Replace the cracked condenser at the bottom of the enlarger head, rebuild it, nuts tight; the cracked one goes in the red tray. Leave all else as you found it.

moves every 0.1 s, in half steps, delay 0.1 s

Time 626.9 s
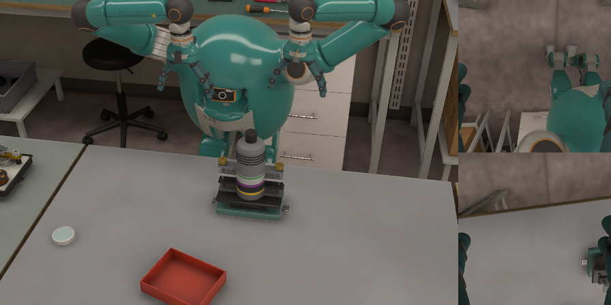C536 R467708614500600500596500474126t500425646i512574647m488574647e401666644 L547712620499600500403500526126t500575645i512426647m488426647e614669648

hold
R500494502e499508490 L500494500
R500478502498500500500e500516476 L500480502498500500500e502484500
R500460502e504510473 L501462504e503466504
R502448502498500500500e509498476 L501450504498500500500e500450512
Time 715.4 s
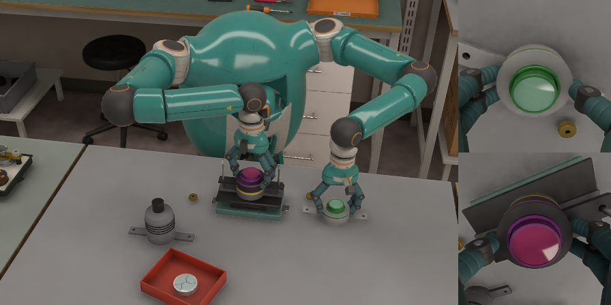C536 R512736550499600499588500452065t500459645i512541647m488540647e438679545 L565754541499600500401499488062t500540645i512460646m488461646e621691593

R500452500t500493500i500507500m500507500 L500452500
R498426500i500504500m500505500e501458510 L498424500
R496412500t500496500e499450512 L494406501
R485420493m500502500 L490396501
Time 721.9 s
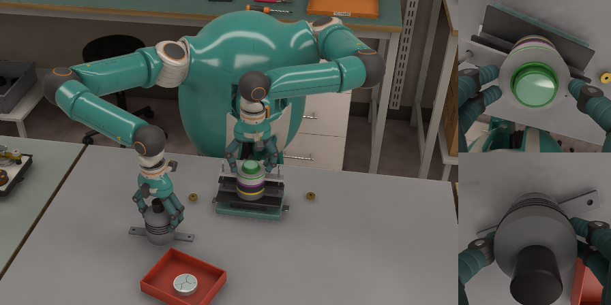C536 R455746522500600500588500453062t500460645i512540646m488539646e397680569 L511727552499600501401499486069t500543645i512457647m488458646e583674578

R504454502e502482502 L510412501500494500500t500495500i500505500m500505500
R515428507e508472499 L527428505500486500500t500488500i500512500m500512500
R528412513 L545456507500476500500t500488500i500512500m500512500
R544410522 L557480510500468500500t500488500i500512500m500512500
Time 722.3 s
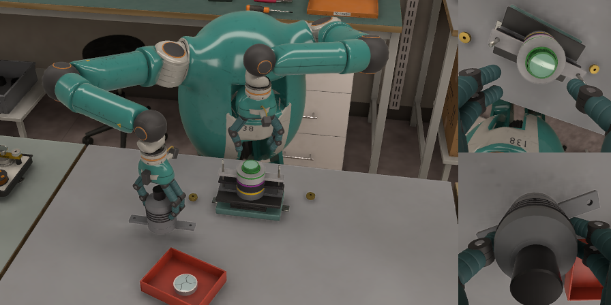C536 R457734524500600500588500453062t500460645i512540646m488539646e398677570 L515711553499600501402499478060t500539645i512461647m488462647e584666580

R557422530 L561496510500464498500t500488500i500512500m500512500
R570432535 L563506510502464498500t500495500i500504500m500504500
R576440536 L563512510502464498500t500493499i500506499m500506499
R581450540 L563522510500462500500t500497500i500504500m500503500
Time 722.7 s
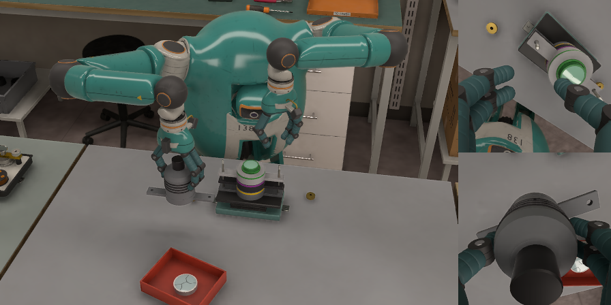C536 R468719529500600500588500453062t500460645i512540646m488539646e404672565 L527710554499600500410499456039t500528646i512472647m488473647e596664584

R585456542 L563528510500462500500t500493498i500506499m500505499
R587460543e563476465 L563544510502464498500t500484495i500513497m500512497e557512526
R587464543e569474467 L561560510502466498500t500498500i500502500m500502500
R587468545502500498500e573474470 L553580509500470498500t500491498i500508498m500508498
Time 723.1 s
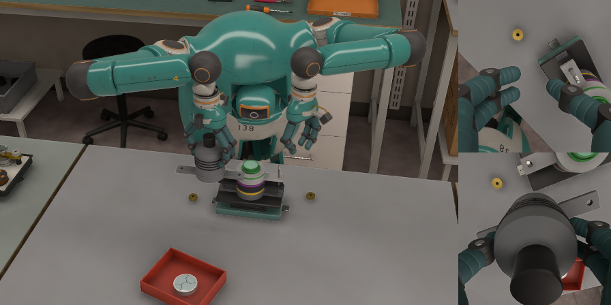C536 R489708539500600500588500453062t500460645i512540646m488539646e417668557 L543718557499600500428500431019t500517643i512481645m488480645e609666590

R587474543 L543594506500474498500t500508503i500496502m500496502
R580486538 L526598503500484498500t500506502
R568506533 L514596501500492500500
R542524522 L504578502500496500500
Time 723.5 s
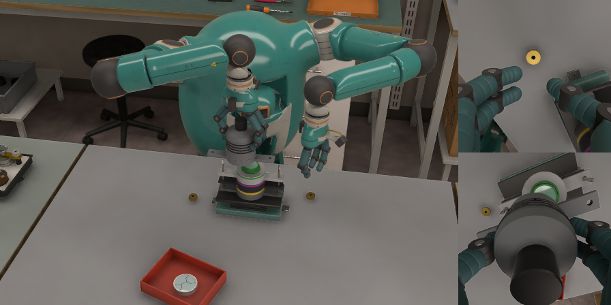C536 R505704547501600500588499453062t500460645i512540646m488539646e433664551 L550736558500600500440500420024t500521645i512480646m488480646e618675592

R519532510 L500554502
R504522504 L498528500
hold
hold
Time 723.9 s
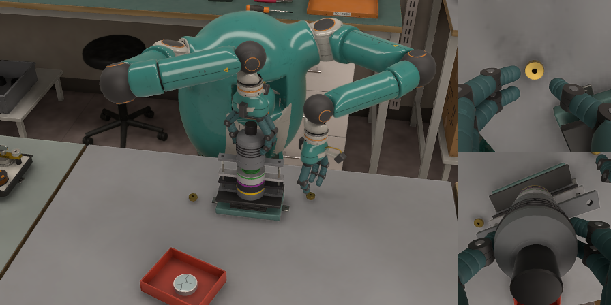C536 R511710550501600500588499453062t500460645i512540646m488539646e438666548 L551748558500600500441500419028t500523645i512478647m488478647e619682592

L502500500
hold
hold
hold
hold
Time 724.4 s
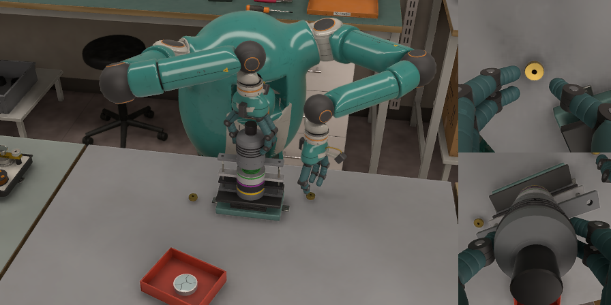C536 R511710550501600500588499453062t500460645i512540646m488539646e438666548 L551748558500600500441500419028t500523645i512478647m488478647e619682592

hold
R500502500
R500504500502498500500
R500506500
R500506502
R500508502
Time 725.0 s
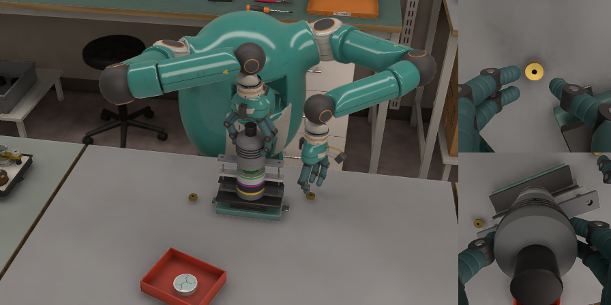C536 R511711550501600501588499453062t500460645i512540646m488539646e438666548 L551748558500600500441500419028t500523645i512478647m488478647e619682592

R500508500
hold
R502500500
hold
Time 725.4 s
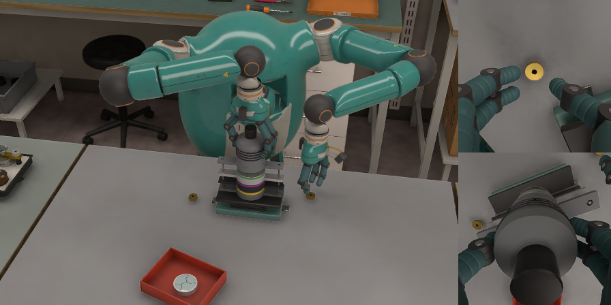C536 R511712550501600501588500453062t500460645i512540646m488539646e438667548 L551748558500600500441500419028t500523645i512478647m488478647e619682592

R500500500
hold
R500504500t500526494i500479496m500480497 L500510498
R500510500t500524495i500480497m500482497 L502530498
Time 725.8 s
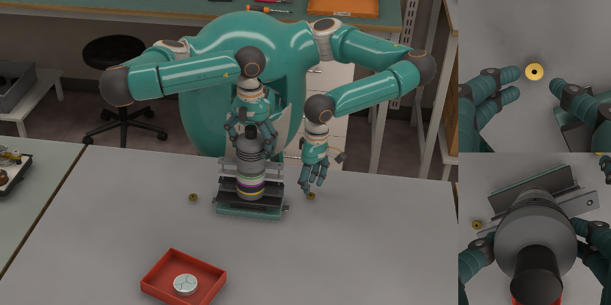C536 R511713550501600501588499453062t500460645i512540646m488539646e438667548 L551748558500600500441500419028t500523645i512478647m488478647e619682592

R500514500t500522496i500482498m500483498 L502540500
R500514500t500521496m500484498 L500536500
R500510502i500483498m500485498 L498524500
Rt500520497 L500512500
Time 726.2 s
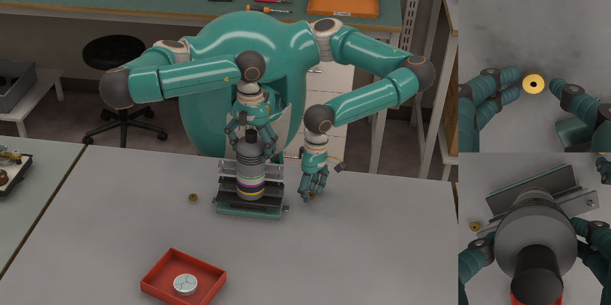C536 R512716550501600501589500453063t500460645i512540647m488539646e438669548 L551756557500600500441500419028t500523645i512478647m488478647e618686591

R500502500t500519497i500484498
Rm500485498 Lt500496500i500505500m500504500
Lt500495500m500505500
Rm500486498 Li500505500m500505500
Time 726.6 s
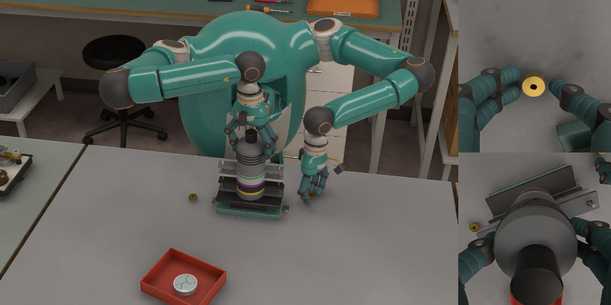C536 R512716550501600501588499453063t500460645i512540647m488539646e437669548 L551757557500600500441500419025t500522645i512480647m488479647e618687591

Rt500518497 Lt500495500i500505500m500505500
Lt500495500i500505500m500505500
Li500505500m500505500
Lt500501500i500505500m500501500
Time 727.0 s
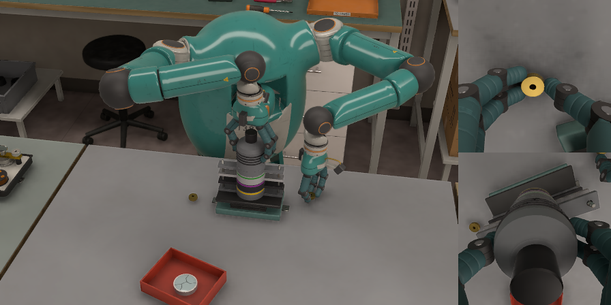C536 R512716550501600501588499453063t500460645i512540647m488539646e437669548 L551756557500600500441500419015t500517646i512485647m488484647e618687591

Lt500496499i500503499m500503499
L500502500t500490496i500506497m500508497
Lt500483493i500510495m500512495
Lt500483492i500511495m500512495
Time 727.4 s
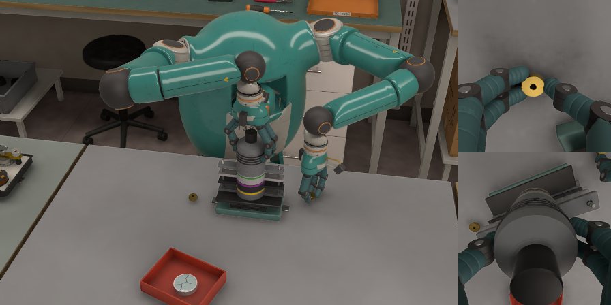C536 R512716550501600501588499453063t500460645i512540647m488539646e437669548 L551757557500600500441500419013t500516645i512486646m488485647e618687591

Lt500484493i500511496m500513495
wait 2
Rt500509499i500492499m500493499
Rt500499500i500499500m500499500
R500500500t500499500i500502500m500501500
R500496500t500498500i500503500m500503500
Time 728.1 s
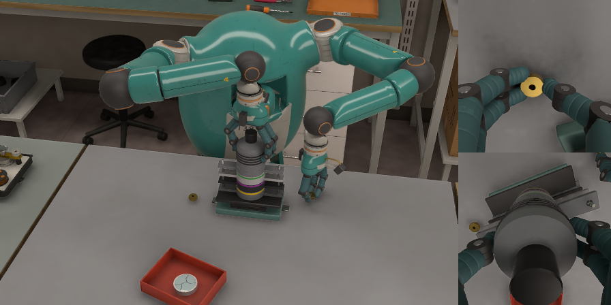C536 R512716550501600501588499453065t500458645i512541647m488540646e437669548 L551757557500600500441500419011t500515645i512487646m488486646e618687591

R500476500t500497500i500504500m500504500
R500452500t500493500i500506500m500507500
R498426500500498500500t500494500i500504500m500505500
R494410501500494500500t500506500i500495500m500495500e506454516
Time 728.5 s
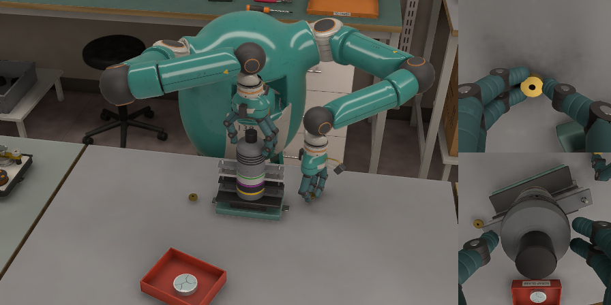C536 R511708550501600501589499454075t500453645i512546647m488545647e438667548 L551757557500600500441500419011t500515645i512487646m488486646e618687591

R484416502500482500500t500513500i500488500m500488500e496452521
R474436503498472502500m500488500e484460522
R468460503498466500500t500512500i500488500m500488500e476476519
R464480504500464500500t500511500i500488500m500488500e468486517
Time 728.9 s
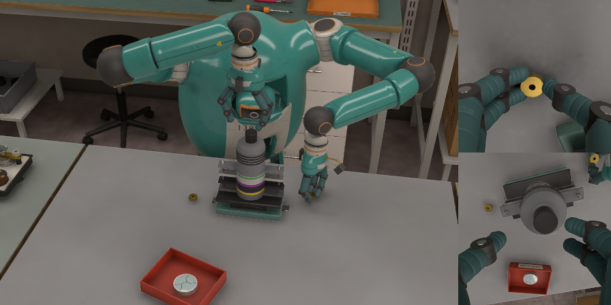C536 R507692551501600501595499468055t500464645i512536647m488536647e437657552 L551757557500600500441500419011t500515645i512487646m488486646e618687591

R464492504500464500500t500511500i500488500m500488500e470488517
R466500503500464502500t500504499i500496499m500497499e471496513
R466506505500464502500t500502500i500497500m500498500
R466508505500464500500t500503499i500497499m500497499
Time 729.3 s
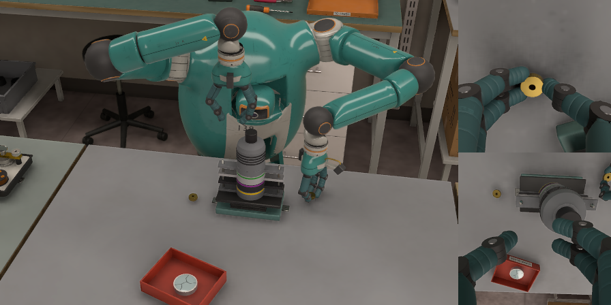C536 R500690552500600501600500495035t500474645i512526647m488525646e430655556 L551757557500600500441500419011t500515645i512487646m488486646e618687591

R466512503500464500500t500510498i500492499m500492499
R464514504500464500500t500501500i500499500m500499500
R464518504500464500500t500506499i500495499m500496499
R466520505500464500500t500497502i500502501m500502501
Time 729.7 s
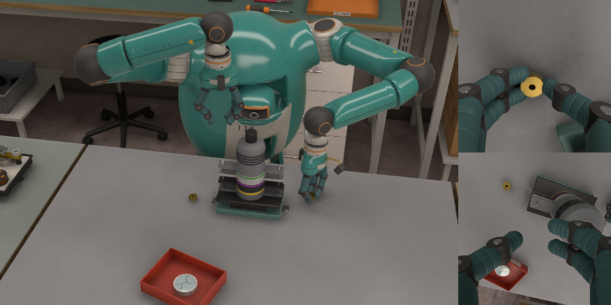C536 R492693553500600501597499522026t500479644i512521646m488522646e423659557 L551757557500600500441500419011t500515645i512487646m488486646e618687591

R466524505500464500500m500501501
R466528503500462500500t500496501
R466532503500462500500i500501500e464516518
R464538506500464500500e462514522 Le498492500
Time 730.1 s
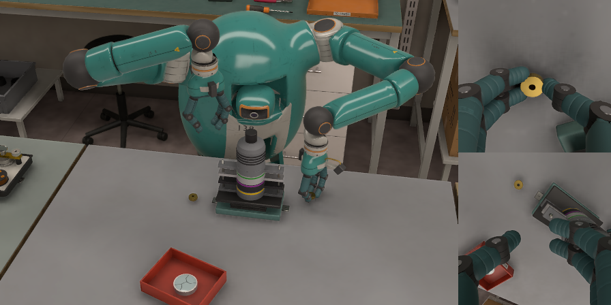C536 R485699554500600500587499549029t500477646i512522647m488523647e415663560 L551757557500600500441500419011t500515645i512487646m488486646e618687591

R464548506500464500500e460518524
R466560503500464500500
R468580503500466500500
R472592503500470500500
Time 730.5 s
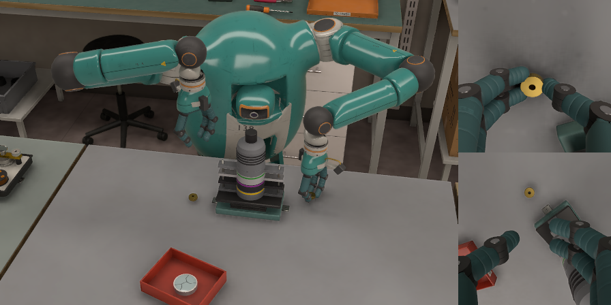C536 R477711555500600500571500571030t500476645i512523647m488523647e406667565 L551757558500600500441500419011t500515645i512487646m488486646e618686591

R480600504500478500500
R488604503500486500500
R494602501
R498596500
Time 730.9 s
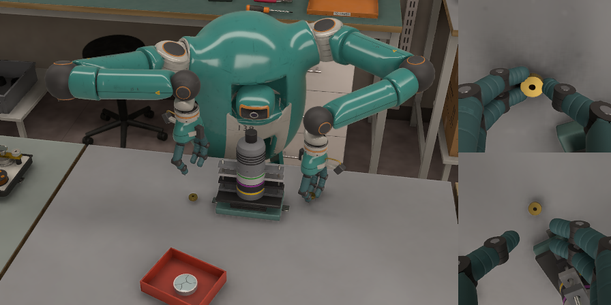C536 R473733556500600500560500580030t500476645i512523647m488523647e400675568 L551757557500600500441500419011t500515645i512487646m488486646e618686591

R500576502
R500554502500500498500
R500528500
hold
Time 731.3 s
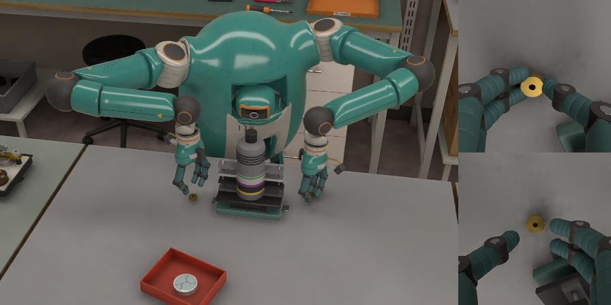C536 R473748556500600501560500580030t500476645i512523647m488523647e400682566 L551757557500600500441500419011t500515645i512487646m488486646e618686591

hold
hold
R500516500
R500534500
R500538500
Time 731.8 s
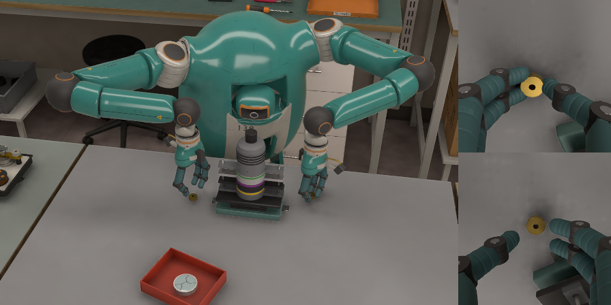C536 R473750556500600500560500580030t500476645i512523647m488523647e400683566 L551757557500600500441500419011t500515645i512487646m488486646e618686591

R500532500
R500518500
hold
R500500500
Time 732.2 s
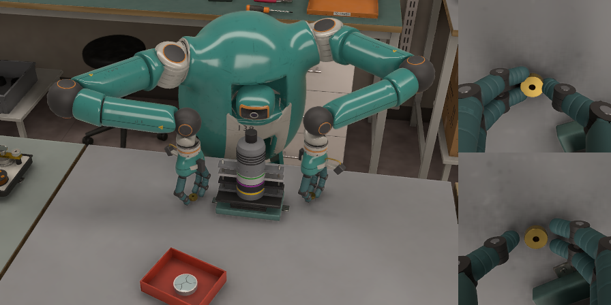C536 R473756556500600500560500580030t500476645i512523647m488523647e400686565 L551757557500600500441500419011t500515645i512487646m488486646e618686591

Rt500504500i500496500m500496500
Rt500505500i500495500m500495500
Ri500495500m500495500
Rt500505500i500495500m500495500
Rt500505500i500495500m500495500
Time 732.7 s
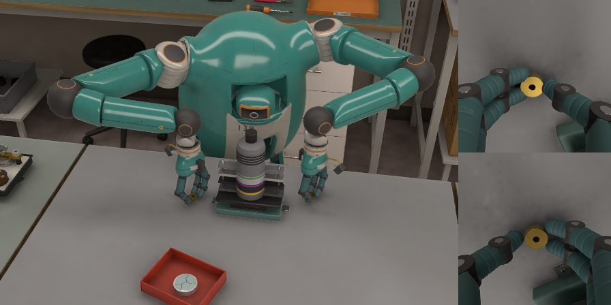C536 R473756556500600500560500580021t500481645i512518647m488518647e400686565 L551757557500600500441500419011t500515645i512487646m488486646e618686591

Rt500505500i500495500m500495500
Rt500499500i500495500m500498500
Rt500503499i500498499m500497499
Rt500510496i500494497m500493497
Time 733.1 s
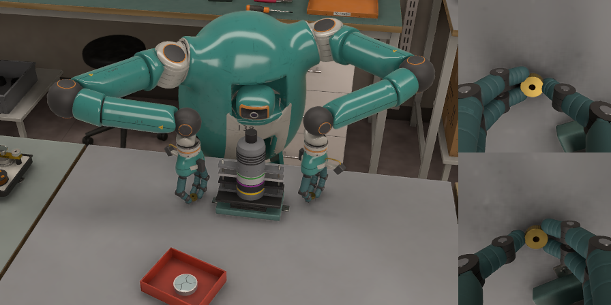C536 R473756556500600500560500580016t500482646i512514647m488515647e400686565 L551757557500600500441500419011t500515645i512487646m488486646e618686591

Rt500517493i500491495m500489495
Rt500517493i500489496m500488495
Ri500489496m500488495
hold
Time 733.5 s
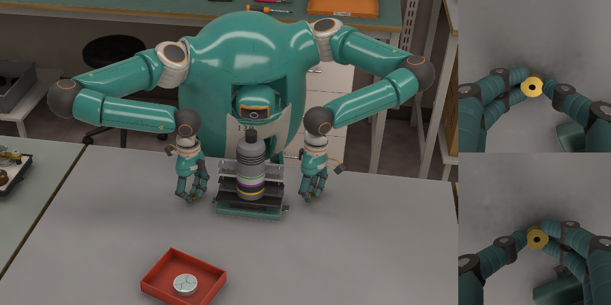C536 R473756556500600500560500580012t500485645i512514646m488514646e400686565 L551757557500600500441500419011t500515645i512487646m488486646e618686591

hold
R500476500 L500478500
R500450500 L498454500
R502424498498498500500 L496428498500498500500
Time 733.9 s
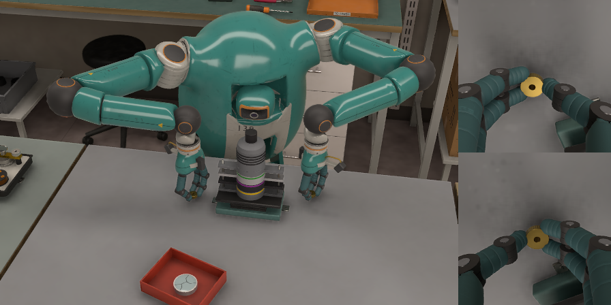C536 R473753555500600500560500580012t500485645i512514646m488514646e400685566 L551753557500600500441500419011t500515645i512487646m488486646e618685591

R504408500500496500500 L492414497500496500500
R512398499500492500500 L483404492500490500500t500486494i500512495
R520400496500488502500 L475404489500484500500
R532406495500482502500e536470474 L462412484500478500500
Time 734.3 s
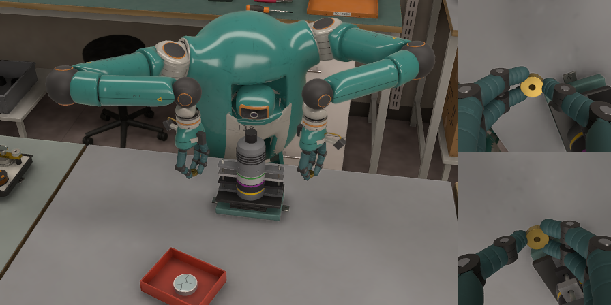C536 R475732555500600500556500583012t500485645i512514646m488514646e400678567 L548735556500600500446500416011t500515645i512487646m488486646e617676591

R544414494500474500500 L452422479502472500500
R552436495500468500500 L443438476502470500500
R556464494500466500500 L441456476500468500500
R556486492500466500500 L447476477500470500500
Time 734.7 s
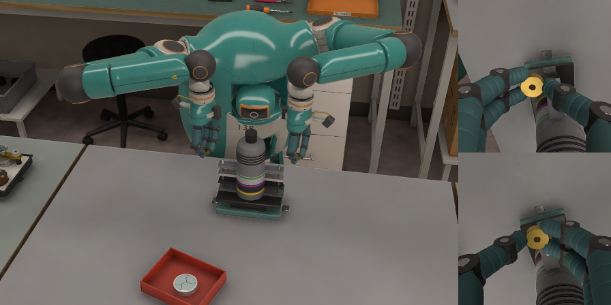C536 R485716554500600500538500593012t500485645i512514646m488514646e410673560 L538719552500600501464501407011t500515645i512487646m488486646e606667588

R550504493500470500500 L456492480500474500500
R534520497500480500500 L471512487500482500500
R516528498500490500500 L483522494498490502500
R506520499 L494518497
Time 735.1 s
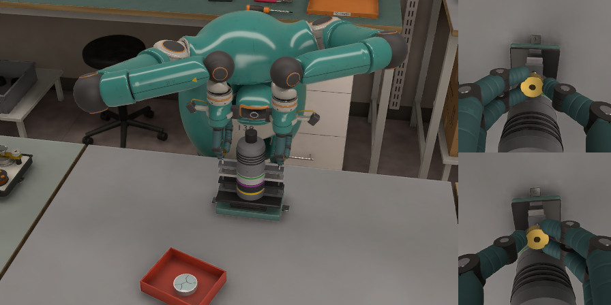C536 R494718553500600500520500598012t500485645i512514646m488514646e421674553 L529719548500600500481501402011t500515645i512487646m488486646e596665584

R502508500500498498500
hold
hold
hold
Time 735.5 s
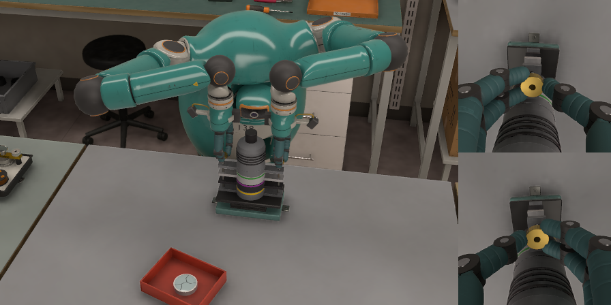C536 R494720553500600500518500598012t500485645i512514646m488514646e421676552 L529720548499600500482500402011t500515645i512487646m488486646e596666584

R500504500 L500504502
R500508502 L500508502
R500510502 L500510500
R500510500 L500510500
R500510500 L500510500
